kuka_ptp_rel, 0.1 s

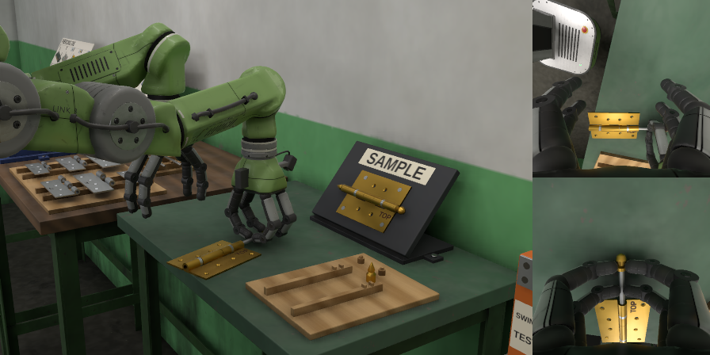R joints -20 11 53 32 140 119 -127, 558 -28 4, 0 0 -100, 29 -96 0, 8, tips 18 -11 130, 18 13 131, -18 10 131, -18 -9 131. L joints -20 -32 88 53 126 140 -17, 431 71 71, 0 0 -100, 96 28 0, 104, tips 18 60 147, 18 -60 147, -18 -60 147, -18 60 147. Torso joints 730. Base. Camera 25 -913 415, 50 82 -28, 85 -53 0

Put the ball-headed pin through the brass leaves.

R: PTP_REL {A1 -0.13, A2 -1.41, A3 1.00, A4 0.71, A5 -0.27, A6 0.47, A7 -0.14}
R: GRIP(0.0)
L: GRIP(104.6)
